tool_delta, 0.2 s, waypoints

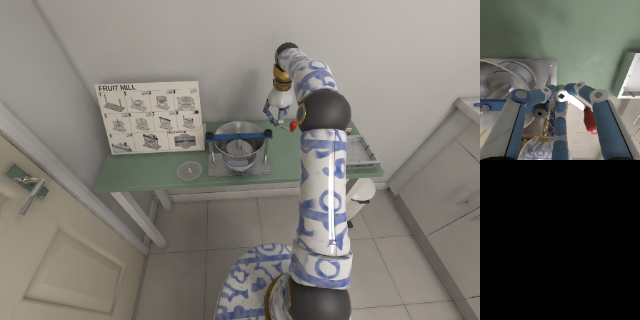R 142 538 650, 0 100 1, 91 0 -42, 15, tips 0 -14 145, 15 9 146, -13 8 146. Base. Head -5 50. Camera 1548, 0 77 64, 100 0 0

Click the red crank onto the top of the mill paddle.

R469466465500499495519t500530478i460477461m539478464 B500500500 E501500
